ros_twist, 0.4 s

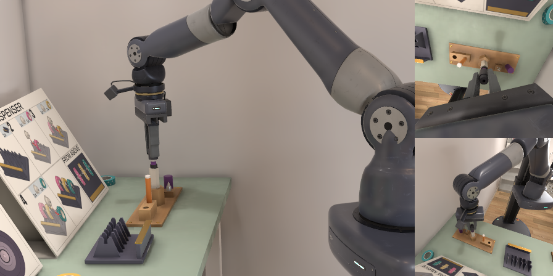R 428 -468 136, 0 0 -100, 11 -99 0, 20. Camera 614 1040 523, -20 -95 -23, -98 21 -4

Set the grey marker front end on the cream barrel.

twist: {linear: {x: -0.001, y: -0.001, z: -0.035}, angular: {x: 0.00, y: 0.00, z: 0.00}}
gripper: {position: 0.000}
